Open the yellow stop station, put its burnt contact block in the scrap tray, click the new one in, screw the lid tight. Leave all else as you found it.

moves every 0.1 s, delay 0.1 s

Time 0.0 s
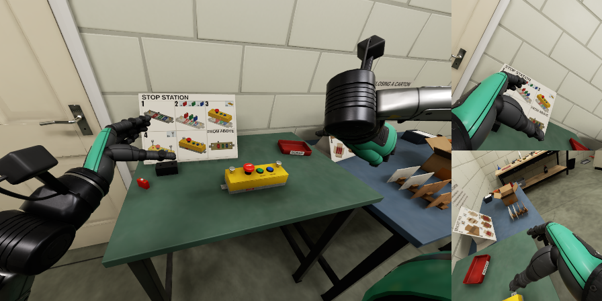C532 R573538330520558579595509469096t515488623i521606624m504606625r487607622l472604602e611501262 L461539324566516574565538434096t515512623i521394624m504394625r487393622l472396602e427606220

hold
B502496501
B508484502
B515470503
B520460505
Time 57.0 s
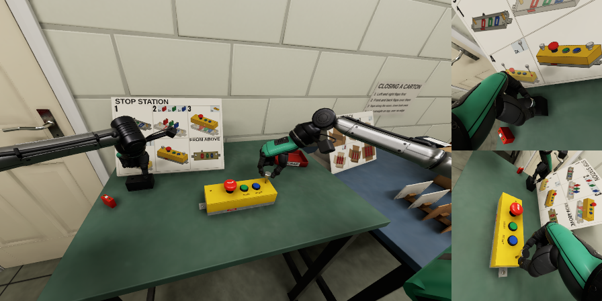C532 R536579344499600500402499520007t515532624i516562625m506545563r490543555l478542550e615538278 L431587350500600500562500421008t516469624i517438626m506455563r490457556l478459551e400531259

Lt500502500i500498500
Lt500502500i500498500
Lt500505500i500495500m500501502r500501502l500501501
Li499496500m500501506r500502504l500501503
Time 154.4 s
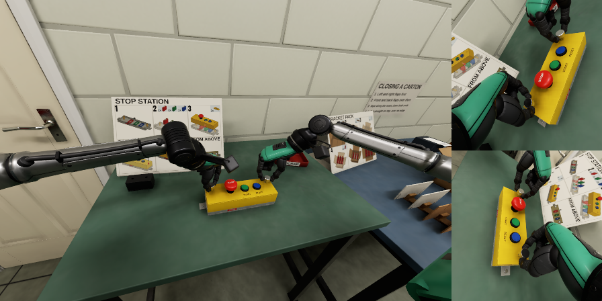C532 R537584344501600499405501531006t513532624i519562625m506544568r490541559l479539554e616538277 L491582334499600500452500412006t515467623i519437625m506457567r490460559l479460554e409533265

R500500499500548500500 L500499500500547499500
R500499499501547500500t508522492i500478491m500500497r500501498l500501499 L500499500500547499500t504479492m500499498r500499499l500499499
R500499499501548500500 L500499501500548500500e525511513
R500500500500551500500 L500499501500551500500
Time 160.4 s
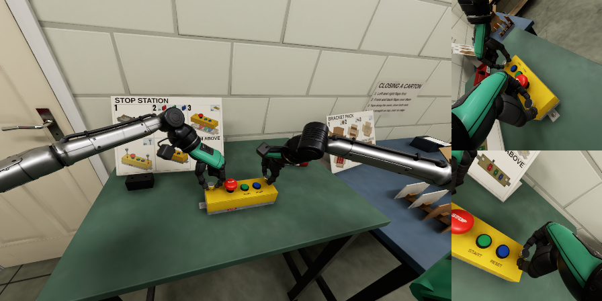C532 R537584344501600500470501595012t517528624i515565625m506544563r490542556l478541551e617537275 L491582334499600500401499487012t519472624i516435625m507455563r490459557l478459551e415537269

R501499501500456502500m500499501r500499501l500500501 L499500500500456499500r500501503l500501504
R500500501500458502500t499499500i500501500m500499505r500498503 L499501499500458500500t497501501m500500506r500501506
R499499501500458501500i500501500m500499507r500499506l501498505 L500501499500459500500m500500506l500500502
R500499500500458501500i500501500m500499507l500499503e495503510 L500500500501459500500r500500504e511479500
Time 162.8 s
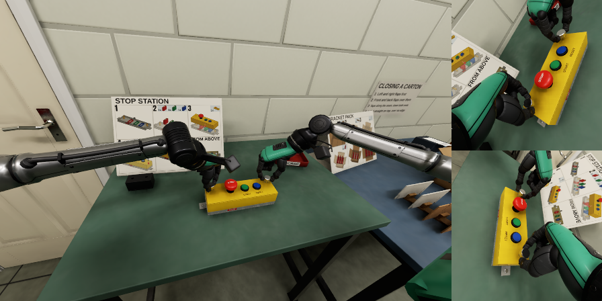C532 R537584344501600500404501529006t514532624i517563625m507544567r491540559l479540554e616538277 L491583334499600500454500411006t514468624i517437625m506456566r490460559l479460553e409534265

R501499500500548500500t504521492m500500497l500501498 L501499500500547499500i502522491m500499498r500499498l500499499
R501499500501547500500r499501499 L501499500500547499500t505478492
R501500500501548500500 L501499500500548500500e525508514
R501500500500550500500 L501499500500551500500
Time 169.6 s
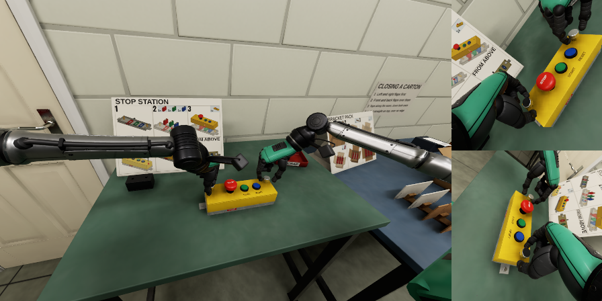C532 R537584344500600501400500493017t515525624i515569625m506544571r490540563l478539557e612539284 L491583334501600500488500401016t515475624i515432625m507457570r490459563l479461557e415518266

R500499500500446500500t499505500i500495500l500500502e465504539 L500499500500445501500t500495500i500503500r500500502
R499499500500447500500t500505500 L501498500500446501500e543523518
R499499500500460499500t500505500i500495500 L500499499500459501500t500496500i500503500e532533516
R499500500500477499500t500502499i500497499 L500501499499477501500t500496500i500504500e518526509
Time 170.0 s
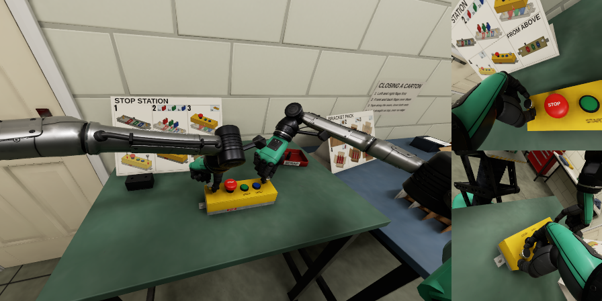C532 R537584344499600500435499424011t515528624i515566625m506543574r490540566l478539559e598541299 L491582334501600501563500422011t515471624i515433625m506457574r490460566l478461560e432519273

R500500499500489499500t501508498i502491498m500500498r500500498l501501499 L500500499499489501500
Rt502517494i503482494m500500497r500500497l501500497 Lt500501500i500504500
R500499500500513499500t502523492i504477492m500500497 L500500499500512500500t500497499i500502499e486511499
R500499500500532499500m500500497r500500497l501500497 L500500499500532500500t501487496i501511496m500499498r500500498l501500498
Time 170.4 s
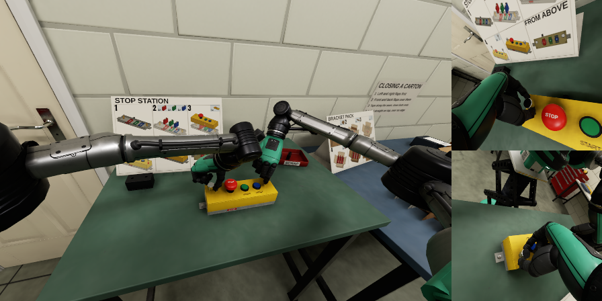C532 R537584344499600500454500411007t515531624i516563625m506543573r490540565l479539558e594542302 L491582334500600501579500438009t515470625i516435625m506457574r490460566l478461560e438526275

R501499500500546500500t503522492i504478491m500500497r500500497l501500497 L500500499500545500500t502478493i503519493m501500497r500500497
R501499500500552500500m500500497 L500500498500551500500t502476491i504522492l501500497
R501499500500554500500m500500497r500500497l500500498 L500499499500554500500m500500497r500500497l501500497e455503483
R501499500500555500500t506522492m500500497r500500497l500500498 L500499499500554499500t501478492m500500497r500500497
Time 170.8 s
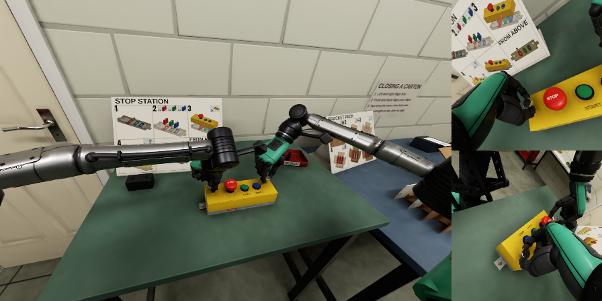C532 R537584344501600500412500452006t513532624i518562625m506543569r491540561l480539555e605541293 L491583334500600500531500405006t516467624i516437625m507457571r490460564l479461558e422529272

R501499500501554501500 L500499499500552499500m500500497l500500498
R501499500501551501500t507522492m500500497r500501498l500501498 L500499500500551499500m500500497r500500497l500500498e477511488
R502499500501549501500 L500499500500549499500
R501499500501548501500 L501499501500548499500t503479492m500500497r500499497l500499498
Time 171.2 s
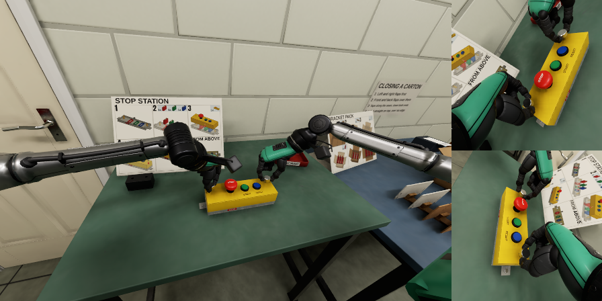C532 R537584344501600500404501527006t513532624i519562625m506543566r491540558l479539553e616538278 L491583334499600500456500410005t515467624i518437625m507457568r490460561l479461555e409532265

R501499500500548500500t507522492m500501498r499501499l500501499 L501499501500547499500
R501500500500548500500 L501498501500547499500t503478492m500500497r500499498l500499498
R501500500501548500500 L501498501500547499500e524513513
R500500500501550500500t507522492m500501499r500501499l500501499 L501499501500550499500m500499498r499499498l500499498
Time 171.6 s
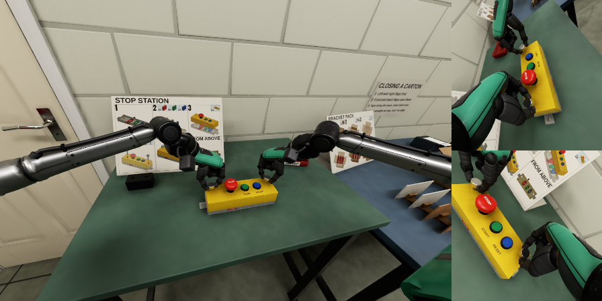C532 R537584344500600499444501583006t515532624i519562625m506544563r490541557l479541551e618536272 L491583334499600501408499460006t516468624i518438625m507457565r490459558l479460553e410541266

R500500500500552500500 L501498501499552500500e547501520
R500499500500550500500e477509538 L502499501499551500500e556492520
R500499500500543499500t504517494i500483494r500501500 L502499501499543500500t500483494i500516494r500499500e555486515
R500499501501520499500t501506498i499495498r499500500 L502498500500520500500t499494498i500505498r500500501
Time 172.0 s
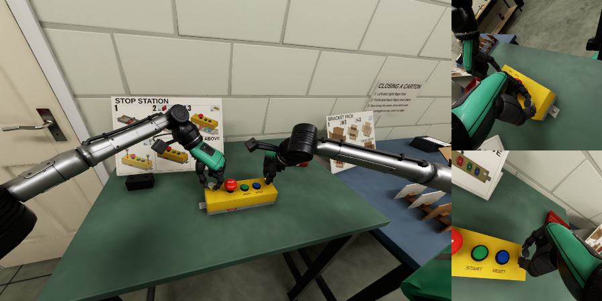C532 R537584344499600499515501599007t516532624i519562625m506545562r490542556l478542550e612539283 L491583334500600501406499533006t518468624i518438625m506456563r490458556l478459551e428542274

R500500501500494499500t499500500i500501500r500499500 L502498500500493500500t499500500i501500500
R500500500499469499500t499500500i501502500r500499500 L501499500500469500500t498501500i501499500e462501491
R500500500499453500500t500499500i501503501 L501499500499454500500t499501500i501498500
R501500500500448500500i501503500 L501499498499449500500t499501499i500497500e449492479
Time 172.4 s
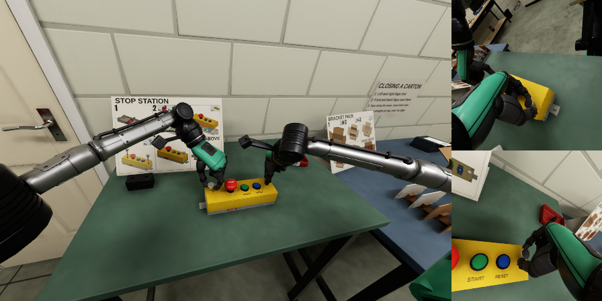C532 R537584344500600500514500599011t516529624i518563625m506545562r490541556l478542550e612539284 L491583334500600501405499531010t518470625i518436625m507456563r490458557l478459551e427540274

R501499500501448501500t500498499i501503500 L501499498500449499500t500502499i501497500
R500498500501451501500i501501500 L500500498500451499500i500498500
R500498500500454501500t500497500i499501500m500499504r500500503l500499503 L500500499500454499500t500501500i500501500e482470487
R500499500500456502500i497501500m500498507r500499503 L500500500500457500500t499503500i499500500m500501503r500500502l500501501
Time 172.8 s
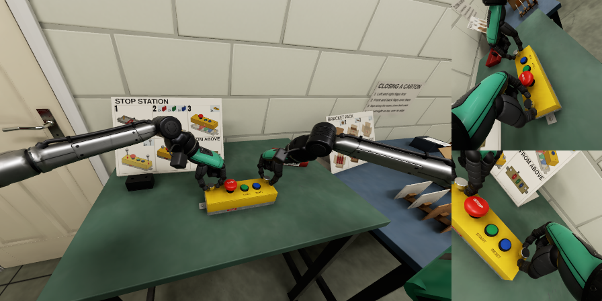C532 R537584344501600500443501582013t516528624i519567625m506545562r490541556l478542550e618537273 L491583334499600500409499458013t517472624i518433625m507456563r490458557l478459551e410535266

R500499501500456502500t500498501i497502500m500499508r500499507l501498506 L500500500500458500500i498499500m500501507r500501504l501502505
R500499501500457501500t499499500i497502500m500499507l500499503 L500500499500458500500t498502500m500501509l500501504e505488501
R499499501500454501500t499499500m500500505 L500499500500454500500i498498500r500503504l500501503e512503508
R499499501500449501500m500500502r500500502l500500502 L500500501500449500500m500500504r500501505l500500502
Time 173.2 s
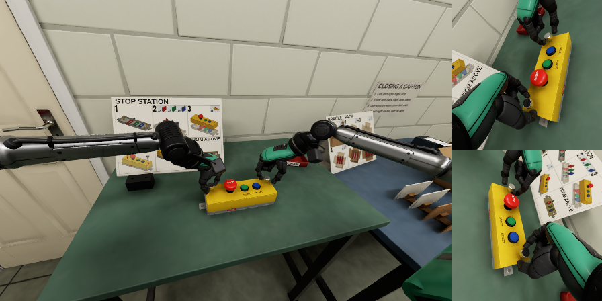C532 R537584344501600500405501532016t516525624i516568625m506543570r490540562l479540556e616538277 L491583334500600500451500413015t516475624i516433625m507457569r490459560l479460555e409524264

R499499500500446501500m500501502r500500502e475506537 L501499501501446500500m500500502
R500500499500446500500r500500502 L501500500500445501500m500499502r500499503l501500502
R500499500500446500500r500500502l500500502 L500499500500444501500
R499499500499446500500m500500501 L500498500500445501500l500500502e548514517
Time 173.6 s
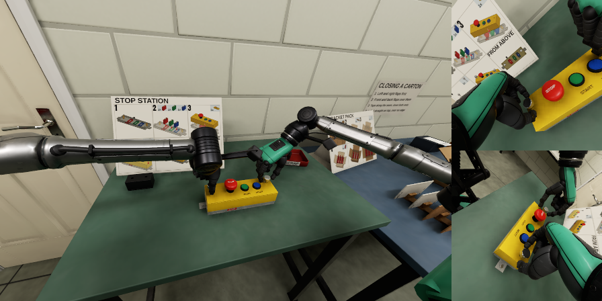C532 R537584344500600501410500456017t515525624i515569625m506544573r490540565l478540557e606540291 L491583334501600501526500403016t515475624i515431625m507457573r490460565l478460557e421523270

R499500500499461499500 L500500499499461501500l500500502e535519512
R499500500500483499500 L500501498499483501500
Rl501499501 L500500498499496501500
hold
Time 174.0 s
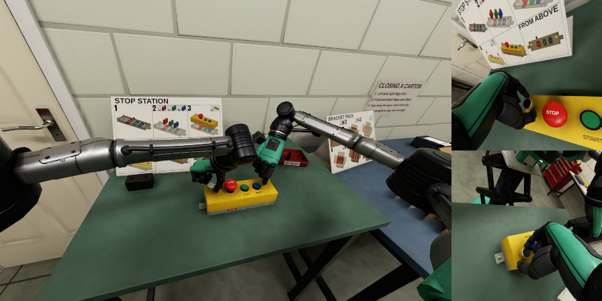C532 R537584344499600500446500416017t515525624i515569625m506544574r490540566l478540559e596542300 L491583334501600501573500431017t515475624i515431625m507456574r490460566l478461559e434528274

hold
hold
R500499501500496500500t500503500i500497500 L500500500500495500500t500497500i500502500
R500499500500492500500t500504500i500496500 L500500500500492500500t500496500i500503500
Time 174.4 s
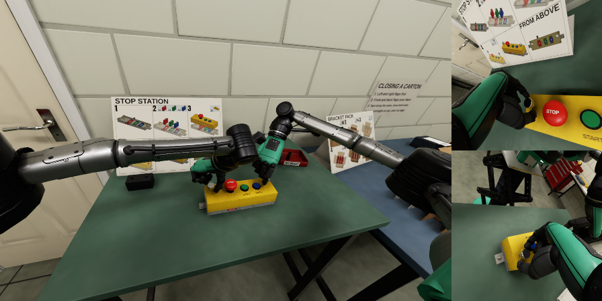C532 R537584344500600500446500416017t515525624i515569625m506544574r490540566l479539560e596542301 L491583334500600501573500432017t515475624i515431625m507456574r490460566l478461559e435528275

R500499500500493500500i500496500 L500500500500493500500
R500500500500496499500t500504500i500496500 L499500500500496500500t500497500i500503500
R500500500500498500500i500496500 L499499500500498500500t500497500i500503500
R500500499500502500500t500503500i499500500 L500499500500502500500i500503500
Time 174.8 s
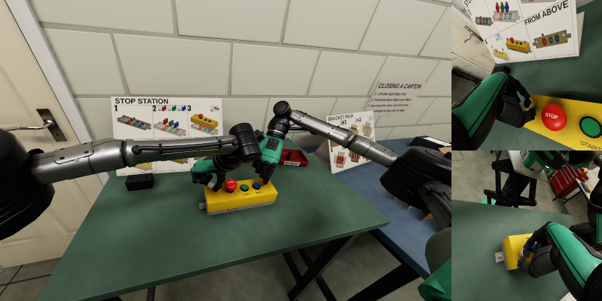C532 R537584344500600500454500411011t515529624i515566625m506544574r490540566l479539560e594542302 L491583334500600501579500439012t515472624i515434625m507456574r490460566l478461559e437529275

R500500500500518500500i500496499 L501500500500518500500t500500501i500503500
R500500500500536500500t501511497i502487496m500500497r500500497l500501498 L500500500500536500500t500494498i501506498m500500499
R500499500500547500500t502519493i504478492l501500497 L499500499500547500500t501485495i502515495m500500497r500500497l501500498e457495488
R501499500500552500500t502521492i504477491m500500497r500500497 L500499498500552500500t502477492i504521492
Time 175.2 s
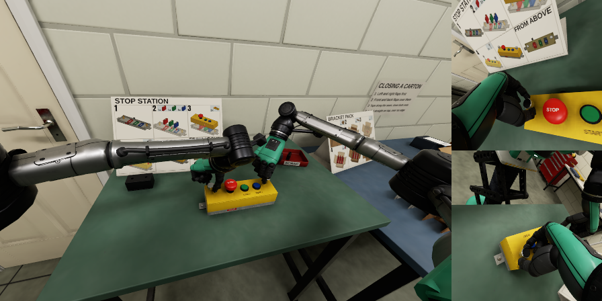C532 R537584344500600500433500426008t515531624i515564625m506544574r490540566l479539559e598542298 L491583334500600500561500421009t516471624i515437625m507456574r490460566l478461559e430528274

R501499500500554500500t503521492i504477491m500500497r500500497l501500497 L500499498500553499500m500500497r500500497l501500497
R501498500500554501500m500500497r500500497 L500499499500554499500i503521492m500500497r500500497e461508483
R501498500501553501500m500500497r500500497l500500497 L500499499500552499500m500500497l501500498
R501499500501551501500i502477491m500500497r500500497l500500498 L500498499500550499500m500500497r500500497l500500498
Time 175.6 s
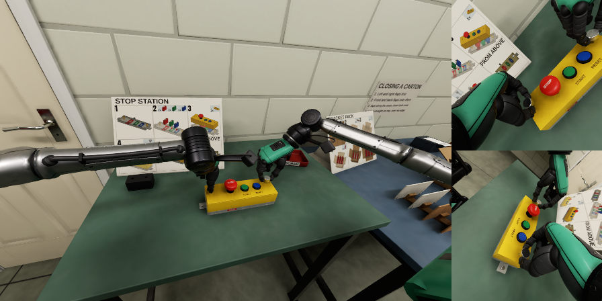C532 R537584344501600499400501494006t514532623i517563625m507544570r490540562l479539556e612540284 L491583334499600500488500401006t516468624i517438625m507456570r490460562l479461556e413529267

R501499500501548500500 L499498500500548499500m500500497r500500497l500500498
R501499500501546500500m500500497r500501497l500501498 L499498501500546499500
R501499500501546500500 L500498501500545499500m500500497r500499497l500499498
R501499500500546500500m500500497l500501498 L500498501500546499500
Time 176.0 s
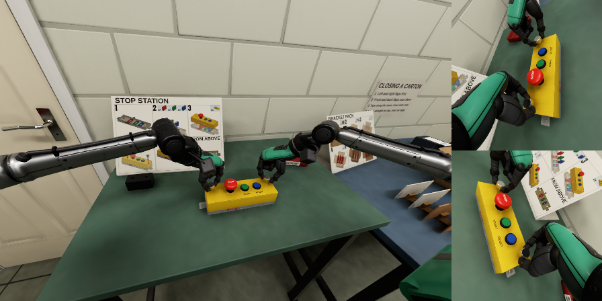C532 R537584344501600500421501561006t516532624i515563625m507544567r491540559l479539553e618536273 L491583334499600500426499433006t517468624i515437625m507456567r490460559l479460554e408536265

R500499501500548500500 L500498501500548499500t500480492m500500497l500499498e525515513
R500499501500551500500m500501498r499501499l500501499 L500498502500550499500
R500499500501552500500 L501498502500552499500m500499498r500499499l500499499
R500499500501550500500e477508537 L501498501499550500500e555492519
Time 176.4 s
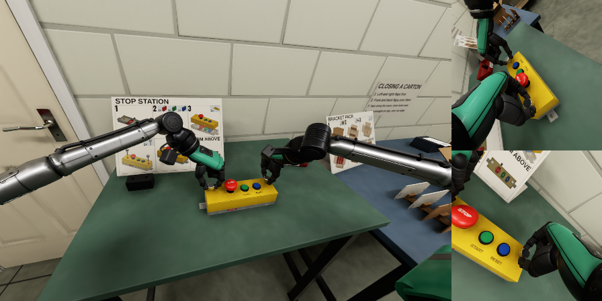C532 R537585344500600499480501598006t516532624i515562625m507544564r490541557l479541552e616538277 L491584334499600501400499497006t518468624i515438625m507456564r490459557l478459552e417543270

R500499501500541500500t502516495i503484495 L501498501499541500500t499485495i503515495e553481515
R501498501500517499500t501505499i501495499 L501498501500517500500t499496499i500504499m500501501
R500499500500491499500t501500500i500501500 L501498500500491500500t500501500i500499500r500501501l500501500
R500500500500467499500t501500500i499502500 L501498500500468500500t499501500e460500490
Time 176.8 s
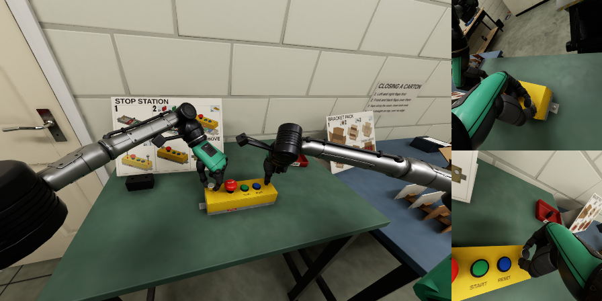C532 R537584344499600500532500595008t515530624i516561625m507545563r490541557l478541551e609540288 L490584334500600501413500549007t519468624i516437625m507455563r490459556l478458551e434539275

R500500500499452500500t500499500i500503500 L501499500500452500500t499501500i500498500
R501500500499447500500i500503500 L500499499500447500500t500501500i500498500e449490480
R501499500500447501500t499497499i500504500 L500499498500448499500t500502500i500497500
R501499500500451502500i500502500 L501499498500452499500i500498500e474469484
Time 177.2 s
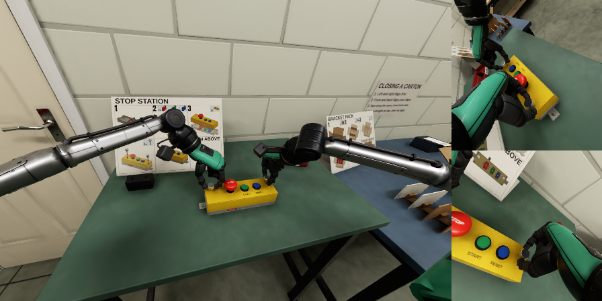C532 R537584344501600499473501596012t516528624i515565625m507545563r490541557l478541551e616537276 L491583334499600501400499491011t517471624i515435625m507456564r491460557l478459551e416538269

R500498501501455502500i500502500m500499504r500500503l500499503 L501500499500456499500t499503500m500500503r500500502l501500501
R500499501501457502500t500498500m500499506r500499504 L500500500500458499500i500499500m500500506r500500504l501501503e499459492
R500499500500458501500t500499501m500500506l501498504 L500500499500459499500t498502500m500501507r500501504
R500499500500459501500i500501500m500500506r500499506l501499504e496503508 L500499499500459500500i500499500m499500506r499499505l500501506e510476499
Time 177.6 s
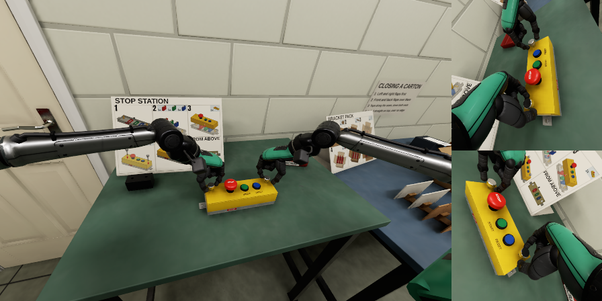C532 R537584344501600500419501558015t516526623i515568625m507544566r490541559l478540553e618537273 L491583334499600500428500431014t517474624i515433625m507456566r491460559l479460552e409523264

R499499500500456501500m500500502l501499504 L500500499500455500500m499500502r499500504
R499499501499450500500m500500502r500500504l500500504e492504517 L500500501500449500500t499501500m500500502e524494511
R499500501499446500500m499500502r500500502l500500502 L500500501500446500500m500500502r500500502l500500502
R499499502499445500500t500501500m499500504 L501499501500445501500t499500500i499499500m500500503r500500502e542496516
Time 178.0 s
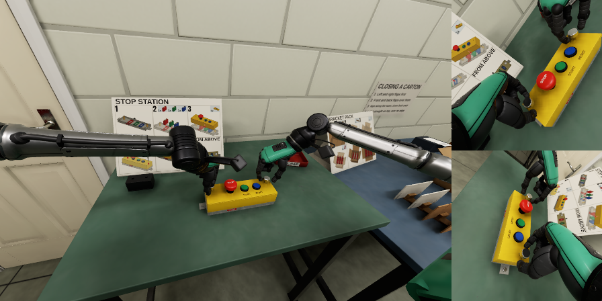C532 R537585344500600501400500496016t515525624i515569625m507544571r490540565l479539558e613539283 L490584334500600500486500401016t516475624i515432625m506457571r490460564l478461558e416516266

R498501501499445500500t500505500i500496500r500500501l500500501 L500500501500445501500t500496500i500503500l501500501
R499500500500446500500m500500502 L501499501500445501500e543522518
R499499499500459499500t500505500 L501498499500458501500t500496500e531533516
R500499500500476499500t500504500i500496500 L500500498499475501500t500501500i500504500e519527510
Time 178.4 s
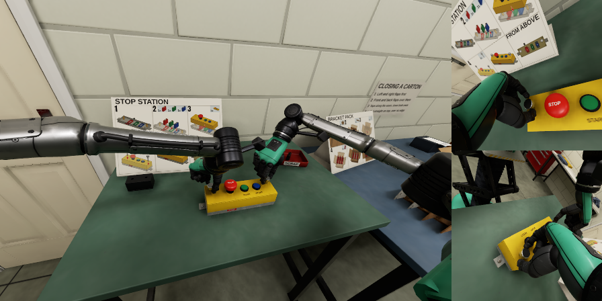C532 R537584344499600500435499424012t516528624i516567625m506543574r490540566l478539560e598542299 L491583335501600501562501421013t515473624i515433625m506457574r490460566l479461559e432518272

R500499500500488499500t500501500 L500500498499488501500e510517505
R500499499500495499500t500509497i501491497m500500498r500500499l501500499 L500500498499495501500i500503500
R500500499500511499500t501517494i503482494m500500497r500500497l501500497 L501500499499510500500t500497500e489508499
R500500500500531499500t502523491i504478491m500500497 L501500499500530500500t501488497i501509497m500500498r500500498l500500498
